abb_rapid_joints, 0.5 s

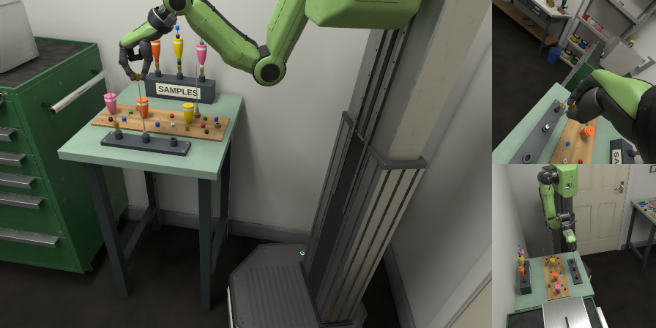R joints 11 5 120 -91 10, 513 -183 213, 5 2 -100, 99 -15 4, 7, tips 16 36 124, 24 58 126, 6 58 125, -10 41 61. Torso joints 852. Base. Camera 360 676 548, -14 -80 -59, -99 13 7
MoveAbsJ [11.0,4.5,119.6,-91.3,9.8], vmax, fine, tool0;
g_MoveTo 7.0;
Set_thumb [15.8,35.7,124.3];
Set_index [23.6,57.6,125.6];
Set_middle [6.4,57.9,125.0];
Set_ring [-10.2,41.3,61.0];
Set_torso [852.5];
Set_base [0.0,0.0,0.0];

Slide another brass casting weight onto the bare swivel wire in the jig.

MoveAbsJ [8.6,4.3,116.8,-86.0,12.1], vmax, fine, tool0;
g_MoveTo 0.0;
Set_thumb [16.6,40.0,123.1];
Set_index [22.9,54.8,124.8];
Set_middle [6.2,56.5,124.4];
